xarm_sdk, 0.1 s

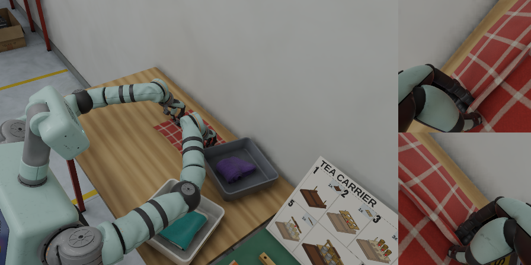R 732 -9 833, 1 0 -100, 100 -2 1, 8, tips 13 27 105, 18 46 105, 4 50 105. L 737 189 833, 1 0 -100, -100 5 -1, 8, tips 13 -27 105, 18 -48 106, 4 -47 105. Base. Camera 48 -653 1784, 51 52 -68, 77 -63 10
right.set_servo_cartesian([731.7, -8.5, 832.7, 179.6, -0.1, 88.9])
right.set_gripper_position(87)
right.move_thumb(12.5, 27.2, 104.5)
right.move_index(17.9, 46.2, 105.5)
right.move_middle(3.7, 49.8, 105.0)
left.set_servo_cartesian([736.7, 189.0, 833.0, -179.7, 0.2, -93.1])
left.set_gripper_position(83)
left.move_thumb(12.9, -27.2, 104.5)
left.move_index(18.1, -48.0, 105.9)
left.move_middle(3.7, -47.5, 105.4)
base.move(0.0, 0.0, 0.0)

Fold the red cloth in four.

right.set_servo_cartesian([729.0, -9.6, 830.1, 179.9, 0.0, 88.9])
right.set_gripper_position(0)
right.move_thumb(12.6, 32.1, 104.6)
right.move_index(17.8, 41.8, 104.8)
right.move_middle(3.7, 45.8, 105.0)
left.set_servo_cartesian([733.2, 189.8, 830.3, -180.1, 0.4, -93.1])
left.set_gripper_position(0)
left.move_thumb(12.9, -32.2, 104.5)
left.move_index(18.2, -40.5, 105.5)
left.move_middle(3.7, -42.5, 105.4)
base.move(0.0, -0.1, 0.0)
